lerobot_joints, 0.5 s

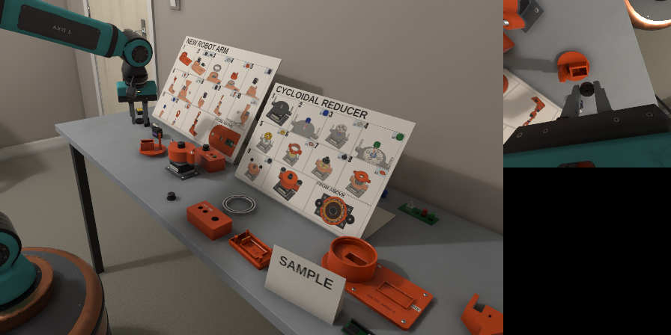R joints 22 -12 122 10 67 -71, 509 -138 119, 13 13 -98, -72 70 0, 25. Camera -305 -900 508, 81 36 -45, 43 -90 5
{"j1.pos": 21.6, "j2.pos": -12.2, "j3.pos": 121.7, "j4.pos": 10.2, "j5.pos": 66.7, "j6.pos": -71.1, "grip.pos": 22}

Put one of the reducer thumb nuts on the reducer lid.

{"j1.pos": 33.9, "j2.pos": -8.3, "j3.pos": 115.6, "j4.pos": -1.0, "j5.pos": 72.1, "j6.pos": -109.1, "grip.pos": 0}
